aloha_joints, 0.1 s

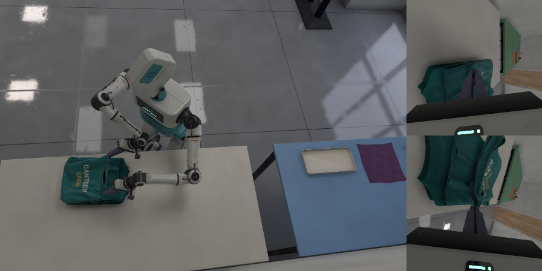R joints 117 -10 -115 102 84 -100 57, 452 -50 964, 57 -53 -63, 46 -42 78, 2. L joints 62 40 -55 96 -116 56 96, 636 94 959, 58 -52 -63, 47 -42 78, 6. Torso joints 324. Base. Camera 737 612 2587, -41 -17 -90, -59 80 12
[1.078, 0.690, -0.963, 1.681, -2.016, 0.984, 1.680, 0.04, 2.050, -0.167, -2.014, 1.784, 1.474, -1.747, 0.994, 0.02, 0.324, 0.000, 0.000, 0.000]

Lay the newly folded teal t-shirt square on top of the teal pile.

[1.061, 0.713, -0.964, 1.685, -1.982, 0.987, 1.641, 0.06, 2.019, -0.186, -2.009, 1.769, 1.482, -1.740, 1.022, 0.00, 0.324, 0.000, 0.000, 0.000]
